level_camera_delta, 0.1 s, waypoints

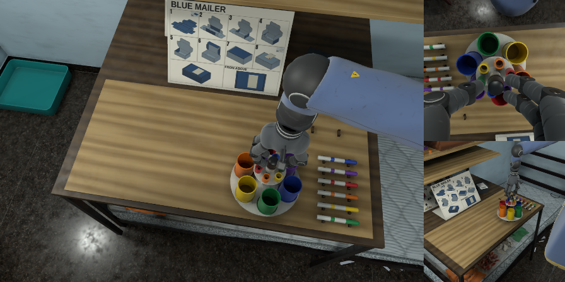R 157 798 337, -1 100 1, -96 -1 29, 32, tips 0 -28 177, 15 27 178, -15 26 178. Base. Camera 1797, -1 90 44, 100 1 0

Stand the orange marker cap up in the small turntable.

R500479500500500500501t500500500i500500500m500500500 B500500500
